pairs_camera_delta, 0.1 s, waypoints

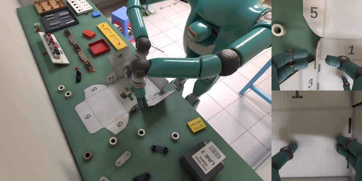R -4 -63 937, -17 66 73, -62 -65 45, 78, tips 0 -48 146, 12 47 147, -12 48 144. L -6 60 763, -10 62 78, -60 -66 45, 30, tips 0 24 130, 12 -23 131, -12 -23 131. Base. Camera 751, -1 -57 -82

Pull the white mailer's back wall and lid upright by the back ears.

R: position x=+0 y=+9 z=+17 rotation rx=-0.7 ry=+0.8 rz=-0.6 grip=-1 thumb thumb_x=+0 thumb_y=+0 thumb_z=+1 index index_x=+0 index_y=+0 index_z=+0 middle middle_x=+0 middle_y=-1 middle_z=+3 | L: position x=-5 y=+15 z=+29 rotation rx=+1.1 ry=-0.3 rz=+0.4 thumb thumb_x=+0 thumb_y=-1 thumb_z=+1 index index_x=+0 index_y=+0 index_z=+0 middle middle_x=+0 middle_y=+0 middle_z=+0 | base forward=+0 left=+0 turn_left=+0.0
